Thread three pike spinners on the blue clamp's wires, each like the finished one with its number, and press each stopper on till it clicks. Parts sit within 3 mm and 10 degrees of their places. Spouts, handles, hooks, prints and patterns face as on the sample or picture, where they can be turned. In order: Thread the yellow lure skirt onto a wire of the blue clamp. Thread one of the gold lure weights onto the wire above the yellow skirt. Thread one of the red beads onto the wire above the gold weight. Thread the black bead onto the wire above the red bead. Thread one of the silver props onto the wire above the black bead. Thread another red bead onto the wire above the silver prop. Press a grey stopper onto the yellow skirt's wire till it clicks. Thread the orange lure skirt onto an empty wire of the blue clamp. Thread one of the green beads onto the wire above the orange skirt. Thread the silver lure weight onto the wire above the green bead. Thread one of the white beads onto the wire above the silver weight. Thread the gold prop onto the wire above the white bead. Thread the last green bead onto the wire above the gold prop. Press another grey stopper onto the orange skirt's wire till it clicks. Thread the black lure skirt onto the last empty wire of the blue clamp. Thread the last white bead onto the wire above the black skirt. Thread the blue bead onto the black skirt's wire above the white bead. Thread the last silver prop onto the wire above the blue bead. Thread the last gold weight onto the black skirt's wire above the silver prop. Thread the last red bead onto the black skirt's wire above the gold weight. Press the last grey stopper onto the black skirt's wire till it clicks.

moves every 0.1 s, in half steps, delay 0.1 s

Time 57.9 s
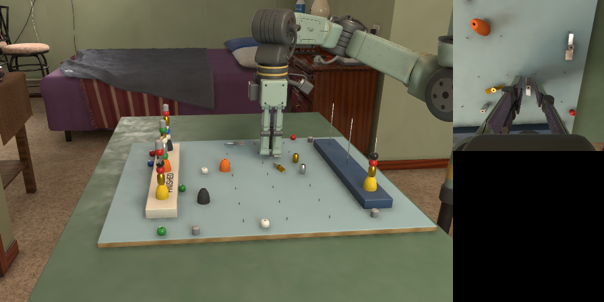C521 R522578462500600501496499600024e575529534

R500506500
hold
hold
R500498500498500501484
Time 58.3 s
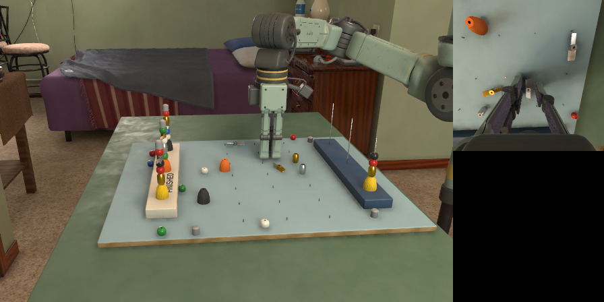C521 R522580462500600501496499600024e575530534

R500500500
hold
hold
hold
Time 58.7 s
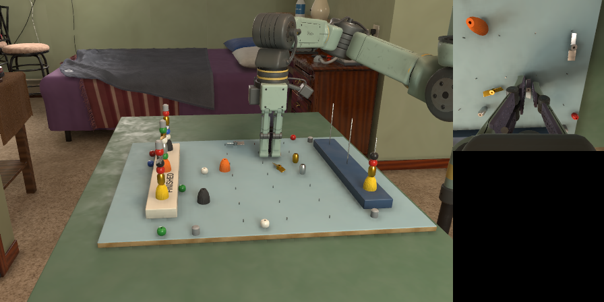C521 R522580462499600500496500600010e575530535

hold
hold
hold
R502486499
R503472495502504499500
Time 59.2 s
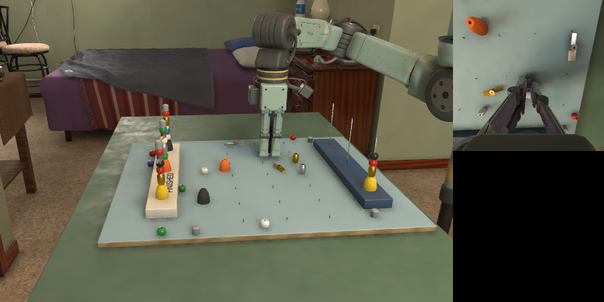C521 R522580462499600500496500600009e575530535

R514460483502516499500
R523456472500526500500
R532456464500534500500
R534460460499536498500
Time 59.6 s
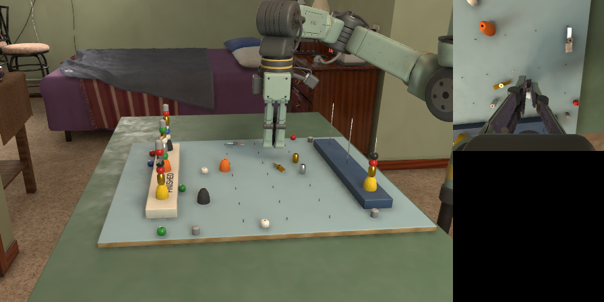C521 R525572459500600501506500600009e575525533

R536464459499536498500
R534466460500538500500
R534470460500538500500
R534472460499536498500e493472482
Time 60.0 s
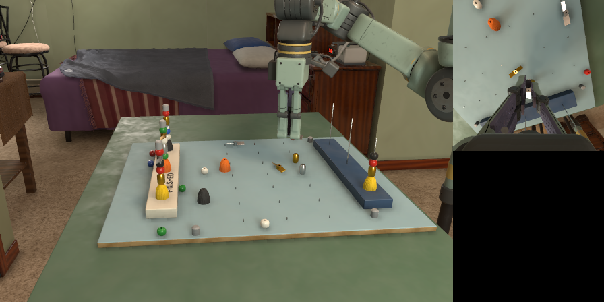C521 R532564450500600501533500594009e574516529

R534474460499536498500e484486482
R536474459499538498500e486482481
R536474459500538500500e484482479
R534476460500536500500e480486477
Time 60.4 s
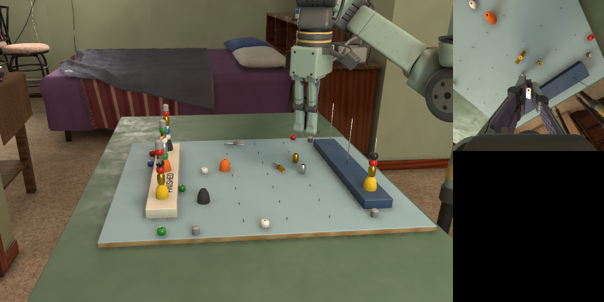C521 R539559442500600500557500582009e572510525

R534476460500536500500e473494475
R534478460499538498500e472496474
R536478459499538498500e472494471
R536480459499538498500e474492470
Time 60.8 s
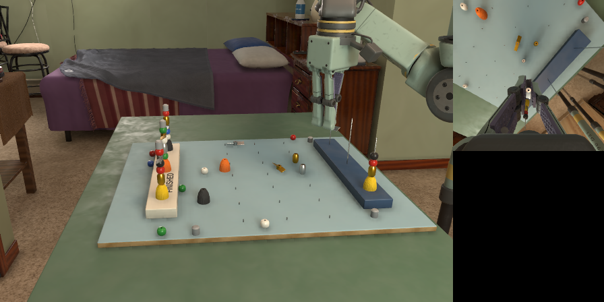C521 R547553433500600500577500564009e567508520

R534482460500536500500e472490468
R534484460500536500500e473490465
R534486460500538500500e474490464
R534488460499538498500e474492464
